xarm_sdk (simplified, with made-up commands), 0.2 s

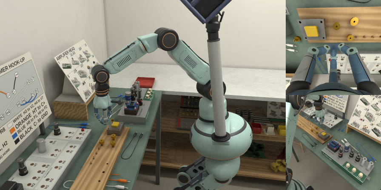R 450 314 977, 0 -1 -100, 41 91 -1, 1, tips 0 -9 147, 8 4 147, -7 4 147. Base. Camera -87 1375 1668, 27 -86 -42, -96 -29 -1
arm.set_servo_cartesian([449.6, 313.8, 976.8, -179.6, 0.2, 155.7])
arm.set_gripper_position(8)
arm.move_thumb(0.0, -9.1, 146.6)
arm.move_index(8.0, 4.5, 147.3)
arm.move_middle(-6.5, 3.8, 147.2)
base.move(0.0, 0.0, 0.0)

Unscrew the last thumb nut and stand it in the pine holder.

arm.set_servo_cartesian([449.2, 312.4, 977.4, -179.9, 0.2, 155.7])
arm.set_gripper_position(0)
arm.move_thumb(0.0, -5.3, 146.5)
arm.move_index(3.7, 2.0, 146.5)
arm.move_middle(-3.8, 1.6, 147.0)
base.move(-0.2, -0.2, 0.0)
